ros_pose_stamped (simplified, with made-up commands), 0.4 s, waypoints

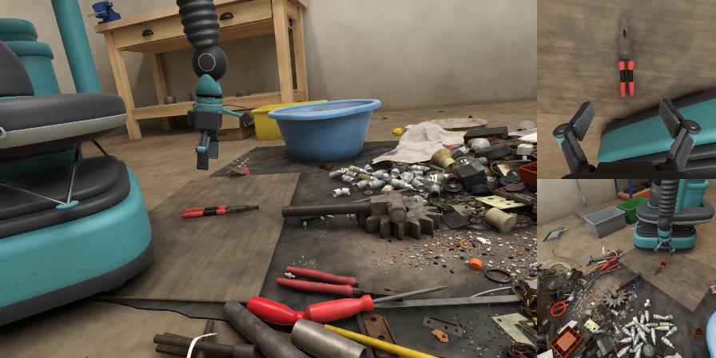R 11 373 144, -9 -16 -98, 87 -49 0, 96. Camera 750 199 314, -87 39 -29, 44 89 -11
pose: {position: {x: 0.0108, y: 0.3734, z: 0.1440}, orientation: {x: 0.858, y: 0.505, z: -0.082, w: 0.047}}
gripper: {position: 0.0959}

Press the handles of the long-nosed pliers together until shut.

finished: true
